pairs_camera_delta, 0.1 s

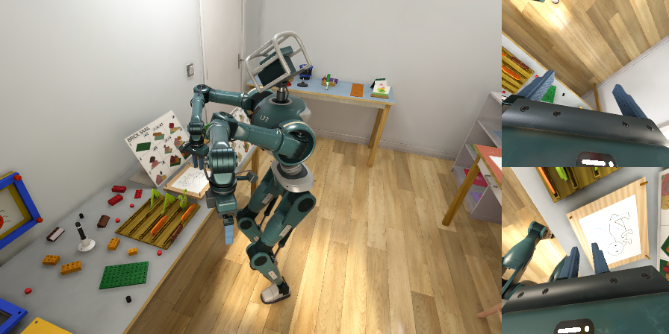R -259 -4 1412, -4 83 55, -87 -30 39, 24. L -74 158 794, -3 84 55, 27 53 -80, 110. Base. Camera 932, 3 -84 -55

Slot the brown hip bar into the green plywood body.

R: position x=+7 y=+42 z=-38 rotation rx=-0.5 ry=-6.7 rz=-4.5 | L: position x=+0 y=+0 z=+0
